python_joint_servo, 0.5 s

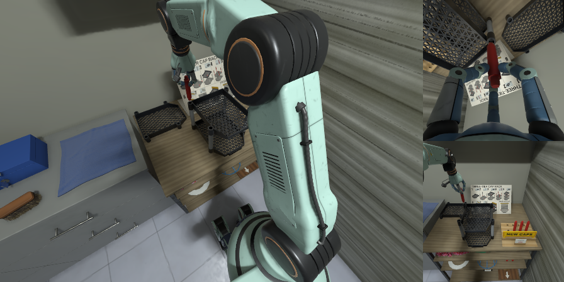R joints -9 23 67 -9 65 -16, 610 61 329, 27 -8 -96, 86 47 20, 18, tips 0 -17 147, 16 9 147, -14 8 146. Torso joints 235. Base. Camera 41 182 691, 53 -22 -82, -39 -92 0
arm.servo_j([-0.155, 0.404, 1.176, -0.163, 1.138, -0.285])
arm.gripper.move(0.018)
arm.move_thumb(0.000, -0.017, 0.147)
arm.move_index(0.016, 0.009, 0.147)
arm.move_middle(-0.014, 0.008, 0.146)
torso.move(0.235)
base.move(0.000, 0.000, 0.000)

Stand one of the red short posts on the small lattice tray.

arm.servo_j([-0.151, 0.428, 1.185, -0.164, 1.104, -0.283])
arm.gripper.move(0.004)
arm.move_thumb(0.000, -0.008, 0.143)
arm.move_index(0.004, 0.000, 0.140)
arm.move_middle(-0.005, 0.003, 0.141)
